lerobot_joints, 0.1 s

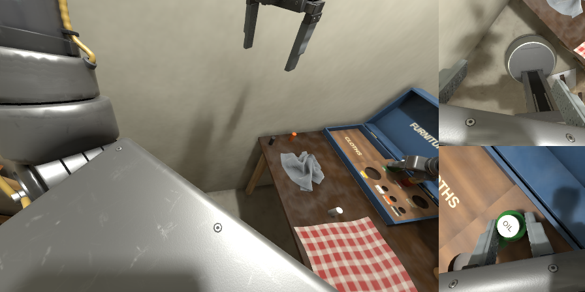R joints 94 37 -123 63 -34 7 -69, 743 -394 59, 49 12 -86, 24 -97 1, 34. L joints 154 15 -121 100 -71 58 148, 439 150 452, 0 0 -100, -34 -94 0, 110. Torso joints 703. Head 35 55. Camera 109 41 588, 47 33 -82, 57 -82 0
{"right_j1.pos": 94.1, "right_j2.pos": 36.9, "right_j3.pos": -123.4, "right_j4.pos": 62.6, "right_j5.pos": -34.2, "right_j6.pos": 7.0, "right_j7.pos": -69.4, "right_grip.pos": 31, "left_j1.pos": 153.9, "left_j2.pos": 14.8, "left_j3.pos": -120.9, "left_j4.pos": 99.7, "left_j5.pos": -70.6, "left_j6.pos": 58.3, "left_j7.pos": 147.7, "left_grip.pos": 100, "t1.pos": 702.7, "pan.pos": 34.9, "tilt.pos": 55.0}

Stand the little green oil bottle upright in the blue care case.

{"right_j1.pos": 93.8, "right_j2.pos": 36.8, "right_j3.pos": -123.3, "right_j4.pos": 61.9, "right_j5.pos": -34.1, "right_j6.pos": 7.8, "right_j7.pos": -69.4, "right_grip.pos": 44, "left_j1.pos": 153.9, "left_j2.pos": 14.8, "left_j3.pos": -121.0, "left_j4.pos": 99.6, "left_j5.pos": -70.6, "left_j6.pos": 58.3, "left_j7.pos": 147.6, "left_grip.pos": 100, "t1.pos": 702.5, "pan.pos": 34.9, "tilt.pos": 55.0}
